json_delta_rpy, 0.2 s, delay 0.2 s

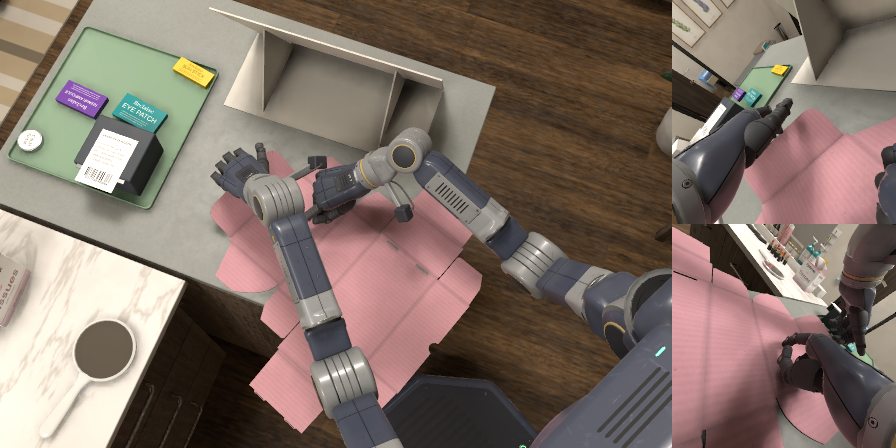R 584 -60 882, 8 19 -98, 44 88 20, 0, tips 33 78 94, 30 108 122, 6 40 64, -10 37 58, -22 37 54. L 703 22 926, 6 -1 -100, -100 3 -6, 0, tips 65 -96 80, 23 -80 105, 5 -84 109, -13 -78 106, -32 -69 92. Base. Camera 227 223 2096, 26 -22 -94, -64 -77 0

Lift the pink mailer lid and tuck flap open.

{"right": {"position": {"x": -0.3, "y": -0.3, "z": 0.2}}, "left": {"position": {"x": -10.3, "y": -1.1, "z": 8.2}, "middle": {"middle_x": 0.0, "middle_y": 0.3, "middle_z": 1.2}}}
